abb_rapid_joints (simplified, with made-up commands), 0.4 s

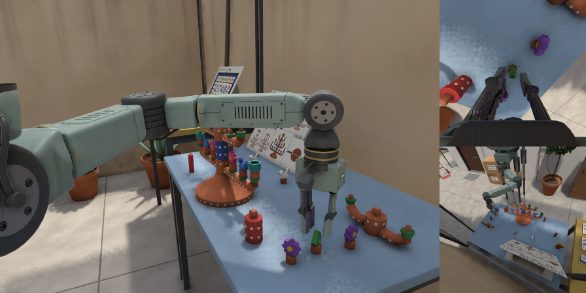R joints -60 92 89 98 87 90 112, 740 97 68, 0 -1 -100, 50 -86 1, 29. Torso joints 616. Base. Camera 386 -325 408, 31 90 -29, 94 -34 -5
MoveAbsJ [-60.3,92.1,88.7,98.4,87.3,90.5,111.6], v10, fine, tool0;
g_MoveTo 28.7;
Set_torso [615.9];
Set_base [0.0,0.0,0.0];

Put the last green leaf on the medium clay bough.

MoveAbsJ [-60.4,90.2,91.0,98.7,89.5,88.3,111.6], v80, fine, tool0;
